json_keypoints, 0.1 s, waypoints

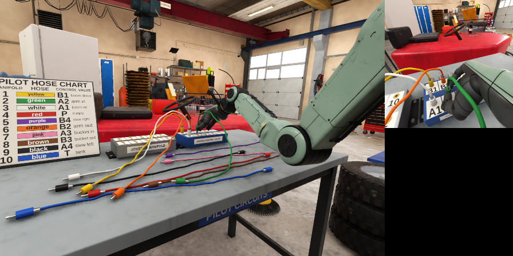R 773 -211 928, 45 43 -78, 69 -72 0, 3, tips 24 40 129, 26 69 131, 8 54 75, -13 52 67. Camera 133 435 1100, 71 -68 -18, -69 -73 4
{"arm": {"points": [719.3, -262.3, 1022.3, 765.1, -202.7, 928.1, 780.8, -218.9, 928.1], "thumb": [23.6, 39.6, 128.7], "index": [25.8, 68.6, 130.8], "middle": [8.4, 53.8, 75.1], "ring": [-13.5, 51.7, 67.1]}}

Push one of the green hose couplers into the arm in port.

{"arm": {"points": [719.0, -261.7, 1010.3, 765.9, -203.1, 916.1, 779.7, -217.5, 916.2], "thumb": [24.9, 50.1, 123.6], "index": [26.5, 58.2, 124.7], "middle": [8.4, 54.5, 74.4], "ring": [-13.5, 51.7, 67.2]}}
